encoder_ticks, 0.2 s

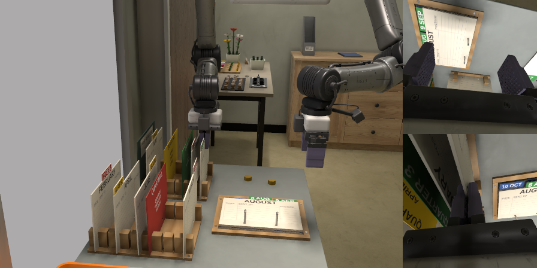R joints -26 0 -4 116 -2 -90 5, 230 -209 145, 0 -1 -100, 3 100 -1, 2. L joints 33 16 -56 85 35 -93 -41, 472 68 216, 0 0 -100, 100 -3 0, 94. Torso joints 602. Camera 1449 -102 593, -94 -9 -32, -10 100 0
1756,2045,1999,3363,2020,1023,2110,2,2419,2227,1408,3021,2451,993,1587,94,602

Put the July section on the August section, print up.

1749,2045,1999,3392,2026,1016,2109,0,2419,2228,1408,3021,2451,993,1587,94,602
